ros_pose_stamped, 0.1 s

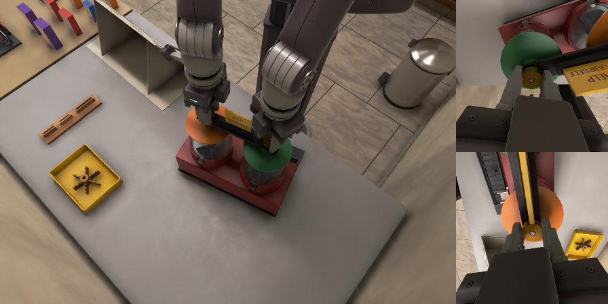R 403 -150 1083, -1 0 -100, 99 -14 -1, 30. L 431 -5 1084, 0 0 -100, -62 -79 0, 30. Base. Camera 756 -5 1667, -42 -12 -90, -27 96 0
right_pose: {position: {x: 0.4026, y: -0.1502, z: 1.0834}, orientation: {x: -0.754, y: -0.656, z: 0.001, w: 0.004}}
right_gripper: {position: 0.0302}
left_pose: {position: {x: 0.4312, y: -0.0049, z: 1.0836}, orientation: {x: 0.945, y: -0.327, z: 0.001, w: 0.002}}
left_gripper: {position: 0.0302}
base: {forward: 0.0000, left: 0.0000, turn_left: 0.000}

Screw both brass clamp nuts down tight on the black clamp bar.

right_pose: {position: {x: 0.4021, y: -0.1510, z: 1.0834}, orientation: {x: -0.884, y: -0.467, z: 0.005, w: 0.004}}
right_gripper: {position: 0.0212}
left_pose: {position: {x: 0.4303, y: -0.0047, z: 1.0827}, orientation: {x: 0.845, y: -0.534, z: 0.000, w: 0.002}}
left_gripper: {position: 0.0212}
base: {forward: -0.0001, left: 0.0000, turn_left: 0.000}
